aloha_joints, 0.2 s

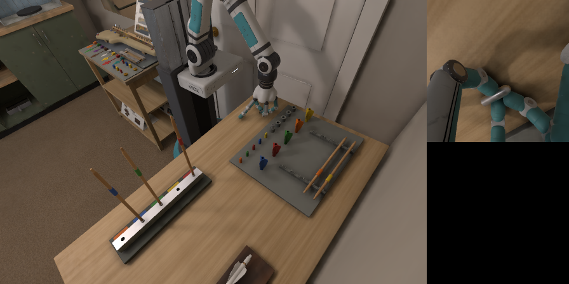R joints 1 10 131 -3 40 14, 443 -13 0, -1 -3 -100, 98 -22 0, 13, tips 0 -14 133, 112 -36 130, 9 12 133, -8 12 133, -109 -35 133. Torso joints 530. Base. Camera 837 -693 718, -49 42 -76, 74 66 -11
[0.013, 0.168, 2.285, -0.052, 0.698, 0.246, 0.08, 0.000, -0.014, 0.133, 0.112, -0.036, 0.130, 0.009, 0.012, 0.133, -0.008, 0.012, 0.133, -0.109, -0.035, 0.133, 0.530, 0.000, 0.000, 0.000]

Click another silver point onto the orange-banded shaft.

[0.012, 0.169, 2.285, -0.057, 0.697, 0.251, 0.04, 0.000, -0.013, 0.133, 0.112, -0.037, 0.129, 0.007, 0.010, 0.133, -0.006, 0.009, 0.133, -0.112, -0.036, 0.129, 0.530, 0.000, 0.000, 0.001]
